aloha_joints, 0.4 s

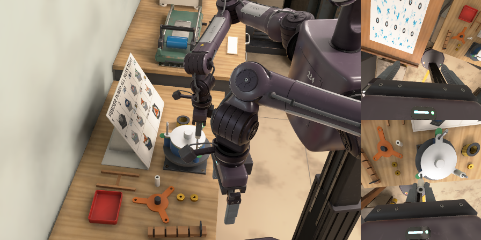R joints 72 64 -95 122 -76 -18 -20, 350 -245 223, 0 0 -100, -26 -97 0, 19. L joints 161 48 -142 112 -84 40 135, 415 298 541, 0 0 -100, 0 -100 0, 110. Torso joints 923. Base. Camera 611 836 1245, -13 -74 -66, -99 14 4
[2.814, 0.845, -2.481, 1.961, -1.474, 0.706, 2.358, 1.00, 1.252, 1.125, -1.650, 2.125, -1.322, -0.310, -0.341, 0.17, 0.923, 0.000, 0.000, 0.000]

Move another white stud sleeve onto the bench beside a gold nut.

[2.812, 0.844, -2.482, 1.959, -1.473, 0.705, 2.357, 1.00, 1.382, 1.010, -1.796, 2.157, -1.298, -0.297, -0.191, 0.00, 0.923, 0.000, 0.000, 0.000]
